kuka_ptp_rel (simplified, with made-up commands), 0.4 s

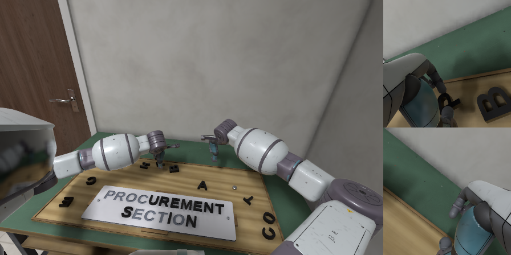R joints 97 61 -77 99 60 -62 42, 800 -359 120, 0 0 -100, 100 1 0, 26, tips 24 26 134, 25 91 135, 9 54 93. L joints 91 17 -78 86 34 -90 82, 821 -61 43, 0 0 -100, -95 -30 0, 18, tips 25 -31 133, 25 -84 135, 9 -55 83. Torso joints 497. Base. Camera 28 -204 689, 89 -4 -46, -2 -100 5

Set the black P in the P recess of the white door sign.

R: PTP_REL {A1 -0.26, A2 0.03, A3 -0.09, A4 -0.24, A5 0.09, A6 0.33, A7 -0.16}
R: GRIP(26.7)
L: PTP_REL {A1 -0.59, A2 14.72, A3 -0.35, A4 13.87, A5 10.08, A6 18.47, A7 -26.75}
L: GRIP(2.5)
L: SET_thumb({thumb_x 0.4, thumb_y -2.1, thumb_z -0.8})
L: SET_index({index_x 0.9, index_y 2.0, index_z -0.6})
L: SET_middle({middle_x 0.0, middle_y -0.7, middle_z -2.0})
SET_torso({t1 1.1})
